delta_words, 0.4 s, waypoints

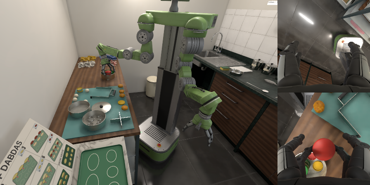R -290 588 1274, 27 93 -25, -68 0 -74, 102, tips 18 -59 147, 18 59 147, -18 30 147, -18 -30 147. L 361 625 527, 0 100 0, -74 0 68, 126, tips 18 74 147, 18 -74 147, -18 -74 147, -18 74 147. Base. Camera 708, 2 54 84, 100 -3 0

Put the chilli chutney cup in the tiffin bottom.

R left 8 up 2 away 76 cw 5 close 1t500500500i500500500m500481495r500519495 L away 1 tipaway 0 B500500500
